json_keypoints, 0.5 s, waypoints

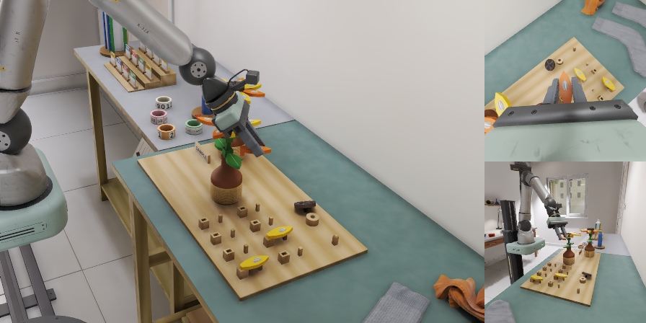R 522 -282 223, 50 -36 -79, -59 -81 0, 24. Base. Camera -49 -1157 816, 44 73 -52, 87 -49 5
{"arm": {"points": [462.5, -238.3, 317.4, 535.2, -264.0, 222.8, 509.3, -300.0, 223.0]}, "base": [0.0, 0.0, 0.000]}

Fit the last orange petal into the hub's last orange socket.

{"arm": {"points": [503.7, -150.2, 350.7, 555.8, -204.2, 256.6, 539.9, -216.2, 256.8]}, "base": [0.0, 0.3, 0.000]}
